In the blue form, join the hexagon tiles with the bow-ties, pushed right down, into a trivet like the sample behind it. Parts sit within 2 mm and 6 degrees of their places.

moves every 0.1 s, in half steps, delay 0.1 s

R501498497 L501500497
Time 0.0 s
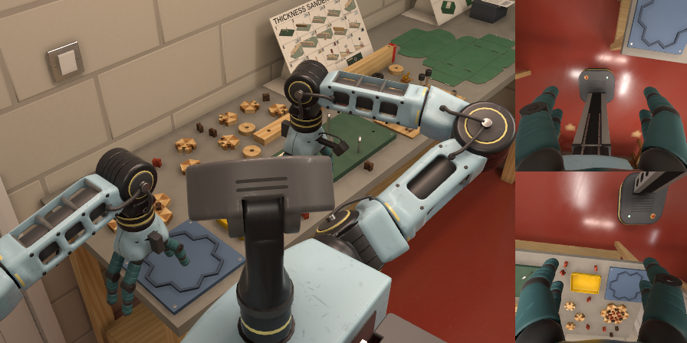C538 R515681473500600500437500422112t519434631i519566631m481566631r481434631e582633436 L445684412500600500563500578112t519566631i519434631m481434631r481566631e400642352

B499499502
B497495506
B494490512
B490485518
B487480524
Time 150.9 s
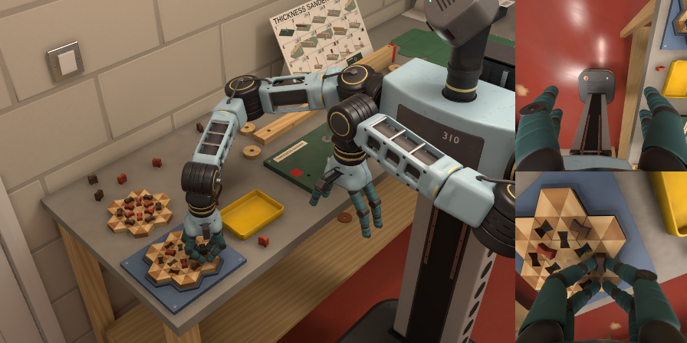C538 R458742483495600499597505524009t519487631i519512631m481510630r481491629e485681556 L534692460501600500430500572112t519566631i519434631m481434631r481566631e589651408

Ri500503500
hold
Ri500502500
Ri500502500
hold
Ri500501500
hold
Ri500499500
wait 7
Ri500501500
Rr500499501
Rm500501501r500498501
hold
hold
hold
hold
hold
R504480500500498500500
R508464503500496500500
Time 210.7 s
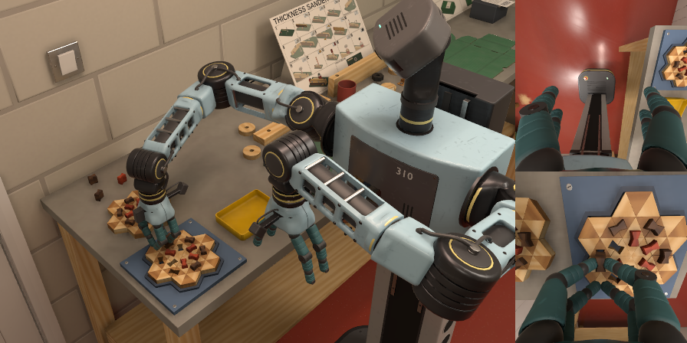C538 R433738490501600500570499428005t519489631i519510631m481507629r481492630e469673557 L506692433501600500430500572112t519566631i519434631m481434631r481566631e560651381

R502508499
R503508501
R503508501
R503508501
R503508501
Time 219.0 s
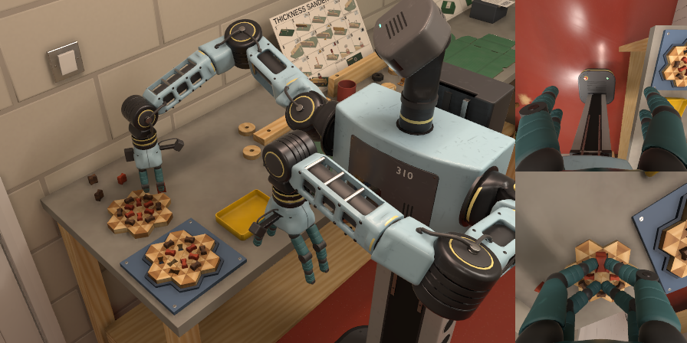C538 R424730529500600501526501403006t519489630i519511630m481507629r481493629e486652569 L506692433501600500430500572112t519566631i519434631m481434631r481566631e560651381

R534498367498464501500
R534500367500464500500
R534500367500464500500
R533502368497464499500
R533504372497464499500
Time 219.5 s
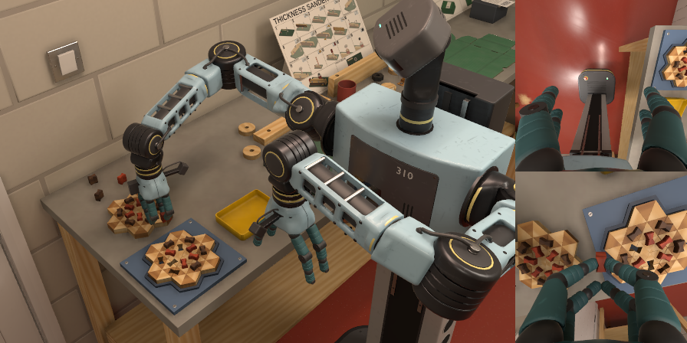C538 R430730501500600501551501414006t519489630i519511630m481507629r481493629e475662563 L506692433501600500430500572112t519566631i519434631m481434631r481566631e560651381

R531510382498468501500
R527518400498472501500
R522526421498478501500
R516530449500486500500
R509528475
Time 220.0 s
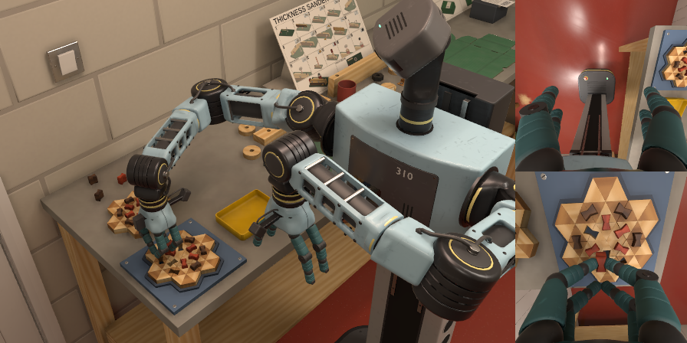C538 R436735477500600500569500427006t519489630i519511630m481507629r481493629e464681548 L506692433501600500430500572112t519566631i519434631m481434631r481566631e560651381

R504520491
hold
R504502500498500501500
hold
hold
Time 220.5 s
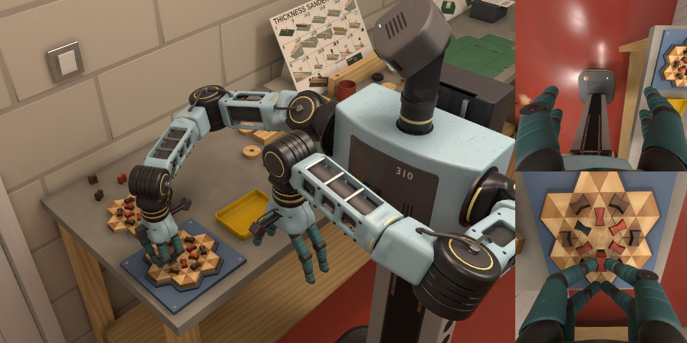C538 R436738476500600500569500428006t519489630i519511630m481507629r481493629e464683547 L506692433501600500430500572112t519566631i519434631m481434631r481566631e560651381

hold
R500500500
R500506500496498497500
R500510500
R501510502496498497500
R501508502
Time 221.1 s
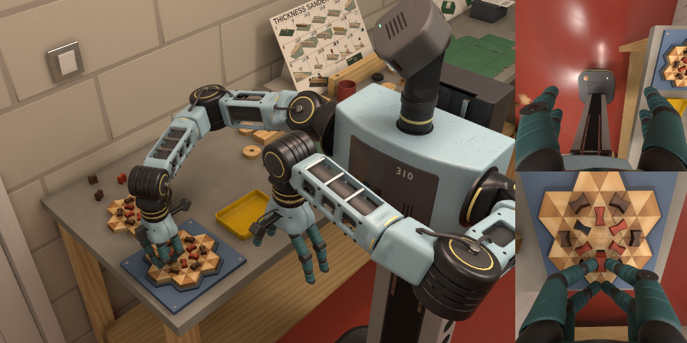C538 R436739476501600499570498428006t519489630i519511630m481507629r481493629e464683548 L506692433501600500430500572112t519566631i519434631m481434631r481566631e560651381

R503506501
R503508501
R503508501
R503508501
R503508501
